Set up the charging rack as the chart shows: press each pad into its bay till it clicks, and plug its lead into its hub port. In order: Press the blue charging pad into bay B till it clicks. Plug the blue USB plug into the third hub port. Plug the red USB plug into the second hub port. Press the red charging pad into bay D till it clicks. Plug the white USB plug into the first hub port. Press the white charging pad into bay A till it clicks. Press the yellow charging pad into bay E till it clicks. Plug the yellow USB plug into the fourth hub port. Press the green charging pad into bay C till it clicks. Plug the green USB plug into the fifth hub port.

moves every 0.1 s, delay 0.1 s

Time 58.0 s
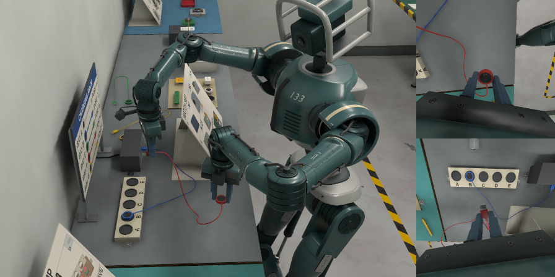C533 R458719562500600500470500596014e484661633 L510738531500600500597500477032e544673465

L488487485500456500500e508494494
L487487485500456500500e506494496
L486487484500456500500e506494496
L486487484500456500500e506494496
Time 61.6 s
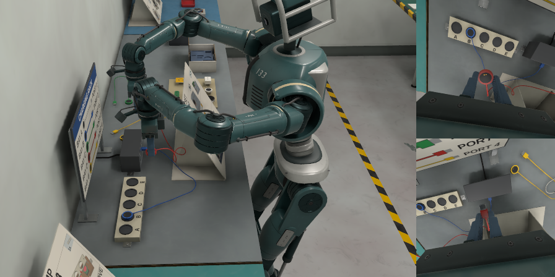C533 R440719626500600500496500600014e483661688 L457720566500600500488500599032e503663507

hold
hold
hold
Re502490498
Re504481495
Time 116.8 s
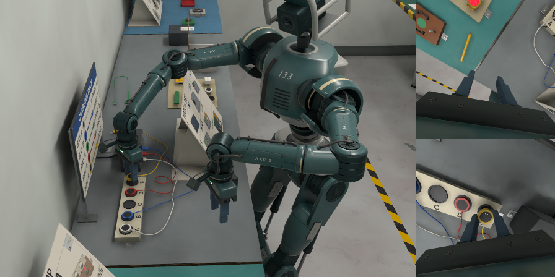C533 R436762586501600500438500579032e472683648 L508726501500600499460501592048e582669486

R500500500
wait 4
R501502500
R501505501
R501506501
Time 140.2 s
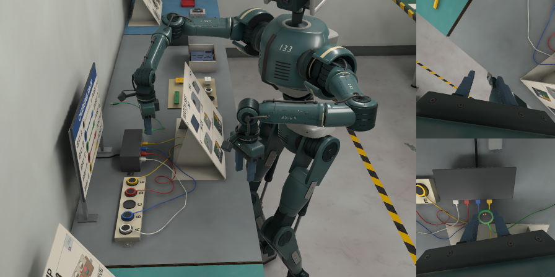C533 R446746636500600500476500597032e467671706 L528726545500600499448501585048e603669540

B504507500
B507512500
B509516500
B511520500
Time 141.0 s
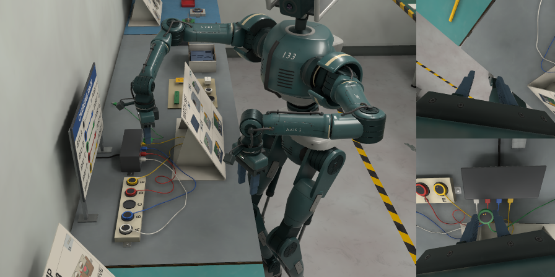C533 R447746619500600500475500597032e468671691 L529726528500600499448501585048e604669525

B519534500
B520536501
B521537501
B520537500
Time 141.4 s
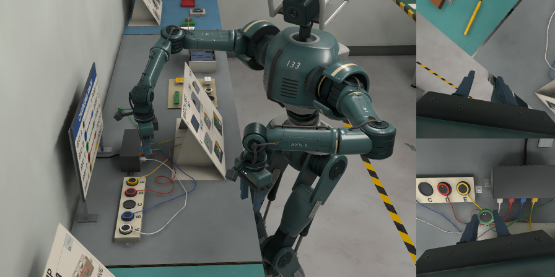C533 R448746601500600500475500597032e468671674 L530726510500600499448501585048e605669508

B520536500
B520535501
B519534501
B518532500
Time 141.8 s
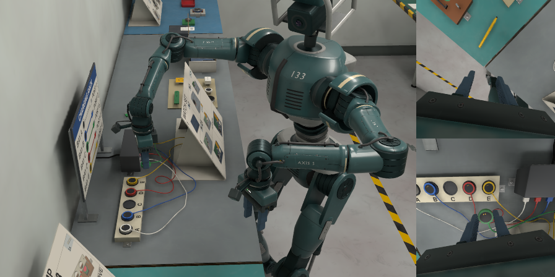C533 R449746582500600500475500597032e469671655 L531726491500600499448501585048e607669489

B517530500
B515528500
B513524501
R500500500 B511520501
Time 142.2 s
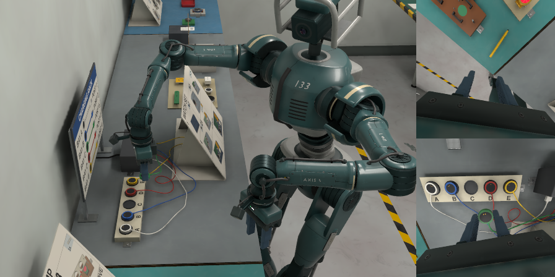C533 R450747567500600500475500597032e470671639 L532726476500600499448500585048e607669474

B510516500
B507512500
B504508500
B502504500
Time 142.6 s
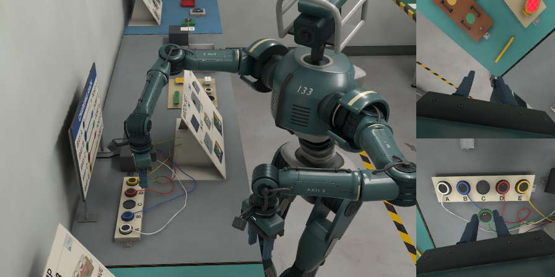C533 R450747560500600500475500597032e470671630 L533726469500600499447500585048e608669465

hold
hold
hold
hold
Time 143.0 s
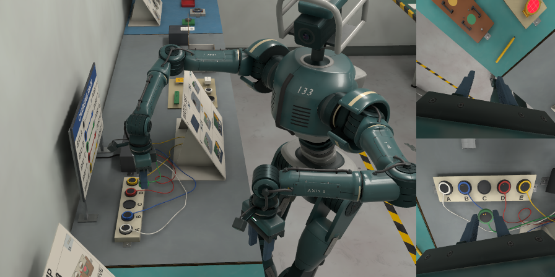C533 R450747559500600500475500597032e470671629 L533726468500600499447501585048e608669464

R486508498
R472516496
R470522496500501500500
R474525496
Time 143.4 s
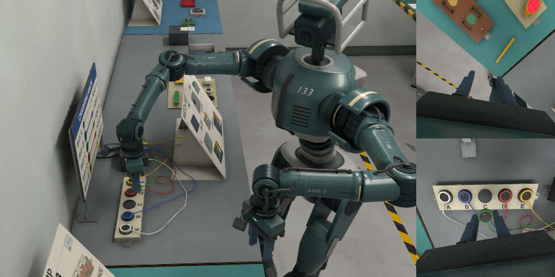C533 R443751558501600500475500597032e471674626 L533726468500600499447501585048e608669464

R485526498
R494525499
R499515499
R500505500
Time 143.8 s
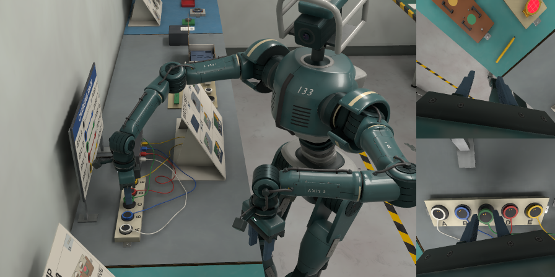C533 R437762557500600500476500597032e472682620 L533726468500600499447501585048e608669464

hold
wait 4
R500503500
R499506501
R499506501
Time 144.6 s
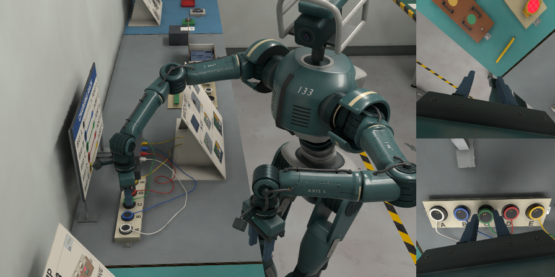C533 R437763557500600500476500597032e472683620 L533726468500600499447501585048e608669464

R500505500
R501505500
R500505500
R500503500
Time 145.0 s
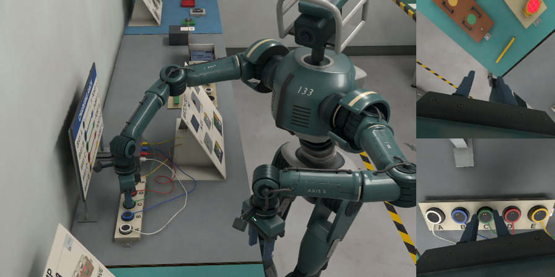C533 R437765558500600500476500597032e472685620 L533726468500600499447501585048e608669464

R500503500
hold
hold
R500503500500500500511
hold
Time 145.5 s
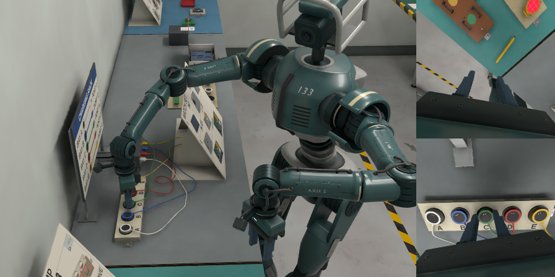C533 R437766558500600500476500597032e472685620 L533726468500600499447500585048e608669464

R500502500
hold
R501496500
R501492500e499492501
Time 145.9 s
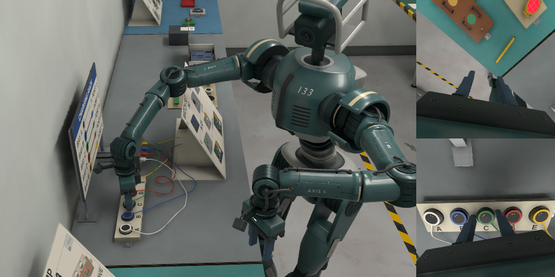C533 R437766558500600500476500597043e472686619 L533726468500600499447501585048e608669464

R501491500
hold
hold
R500500500500500499469
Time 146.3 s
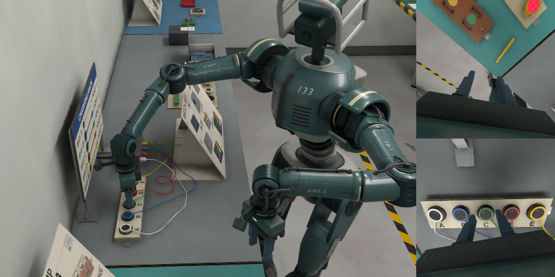C533 R437763558500600500476500597043e472683620 L533726468500600499447501585048e608668464

hold
R500500500
hold
hold
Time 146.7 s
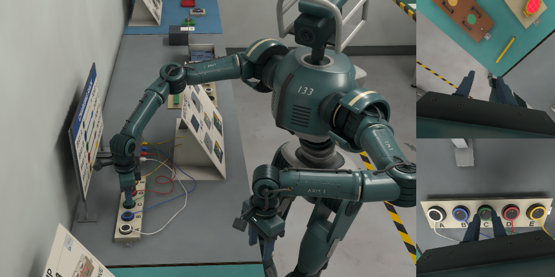C533 R437763558500600500476500597020e472683620 L533726468500600499447501585048e608668464

hold
R500501500
R500504500
R500506500
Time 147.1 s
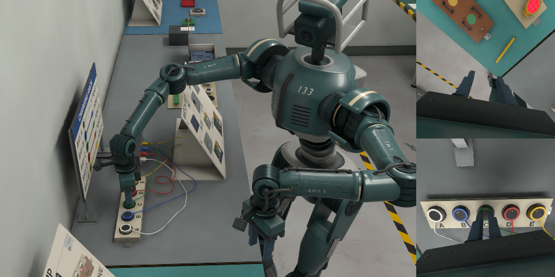C533 R437764558500600500476500597012e472683620 L533726468500600499447501585048e608668464

R500504500
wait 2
R500507500
R500510500
R500512501
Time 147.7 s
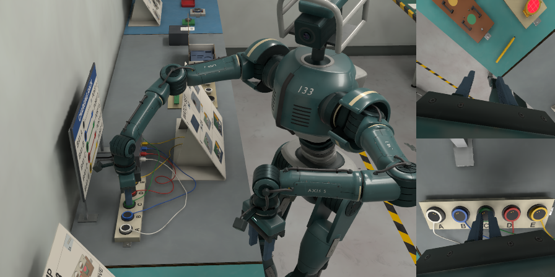C533 R437764558500600500476500597013e472684619 L533726468500600499447500585048e608668464

R500514501501500500500
R500514501
hold
hold
